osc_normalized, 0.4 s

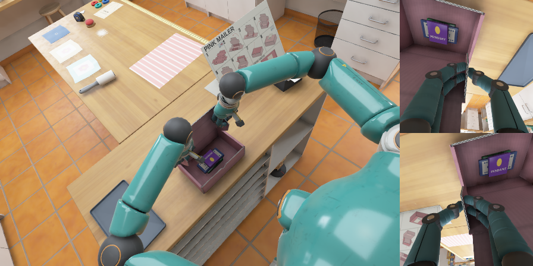R 520 -89 1013, 28 -1 -96, 15 99 3, 0, tips 0 -11 145, 12 2 146, -12 7 146. L 519 113 1012, 27 1 -96, -16 99 -3, 0, tips 0 8 145, 12 -6 146, -12 -7 146. Base. Camera 126 224 1697, 51 -26 -82, -66 -73 -18

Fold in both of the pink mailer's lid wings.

[-0.148, 0.003, -0.133, 0.015, -0.426, -0.007, 1.00, 0.000, 0.000, 0.000, 0.000, 0.000, 0.000, 0.000, 0.000, 0.000, -0.144, -0.001, -0.127, 0.004, -0.421, 0.008, 0.99, 0.000, 0.000, 0.000, 0.000, 0.000, 0.000, 0.000, 0.000, 0.000, 0.000, 0.000, 0.000]
